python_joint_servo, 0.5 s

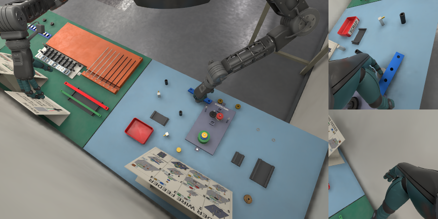R joints -30 59 47 129 66 -80 14, 405 -467 411, 0 0 -100, 100 0 0, 96, tips 15 -12 123, 21 106 124, 4 106 125, -13 107 122. L joints 18 53 -74 117 32 -54 0, 255 164 38, -12 32 -94, -36 87 34, 47, tips 15 -4 123, 15 -89 124, 6 -43 74, -10 -40 66. Torso joints 525. Base. Camera 751 64 974, -40 -12 -91, -6 99 -10
right.servo_j([-0.530, 1.033, 0.823, 2.243, 1.159, -1.391, 0.247])
right.gripper.move(0.096)
right.move_thumb(0.015, -0.012, 0.123)
right.move_index(0.021, 0.106, 0.124)
right.move_middle(0.004, 0.106, 0.125)
right.move_ring(-0.013, 0.107, 0.122)
left.servo_j([0.310, 0.933, -1.286, 2.041, 0.562, -0.946, -0.006])
left.gripper.move(0.047)
left.move_thumb(0.015, -0.004, 0.123)
left.move_index(0.015, -0.089, 0.124)
left.move_middle(0.006, -0.043, 0.074)
left.move_ring(-0.010, -0.040, 0.066)
torso.move(0.525)
base.move(0.000, 0.000, 0.000)

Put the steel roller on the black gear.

right.servo_j([-0.529, 1.033, 0.823, 2.242, 1.160, -1.391, 0.246])
left.servo_j([0.328, 0.886, -1.285, 2.006, 0.569, -0.968, -0.012])
left.gripper.move(0.048)
left.move_thumb(0.016, -0.005, 0.123)
left.move_index(0.015, -0.091, 0.125)
left.move_middle(0.006, -0.043, 0.073)
left.move_ring(-0.010, -0.040, 0.065)
